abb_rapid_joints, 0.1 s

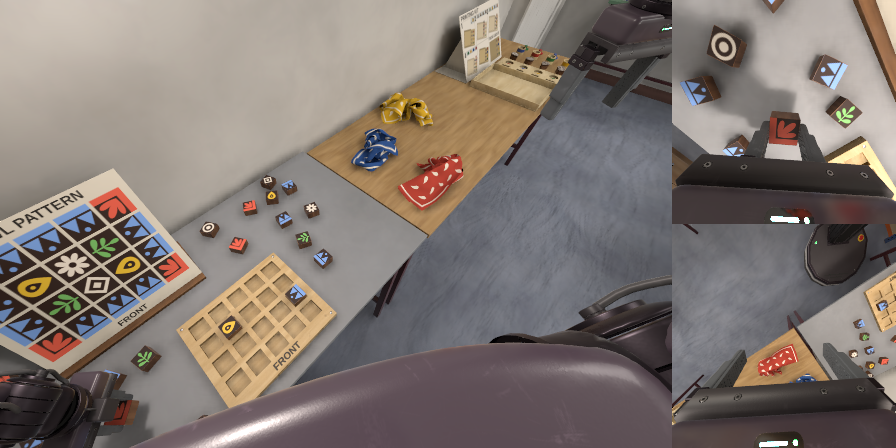R joints -4 143 -5 89 -80 53 94, 394 -499 1283, 0 0 -100, 0 100 0, 110. L joints 82 96 -120 125 -57 -20 10, 253 377 874, 0 0 -100, 97 -22 0, 39. Torso joints 813. Base. Camera 122 -20 1515, 56 -17 -81, -28 -96 0
T_ROB_R: MoveAbsJ [-3.6,143.1,-4.8,89.3,-80.1,53.1,93.7], vmax, fine, tool0;
T_ROB_R: g_MoveTo 110.0;
T_ROB_L: MoveAbsJ [82.2,96.0,-120.3,125.2,-56.9,-20.3,10.0], vmax, fine, tool0;
T_ROB_L: g_MoveTo 38.8;
Set_torso [813.5];
Set_base [0.0,0.0,0.0];

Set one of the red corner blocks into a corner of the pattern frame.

T_ROB_R: MoveAbsJ [-3.8,143.1,-4.7,89.2,-80.0,53.2,93.7], vmax, fine, tool0;
T_ROB_L: MoveAbsJ [80.2,87.3,-119.5,130.4,-58.3,-24.8,10.5], vmax, fine, tool0;
T_ROB_L: g_MoveTo 28.8;
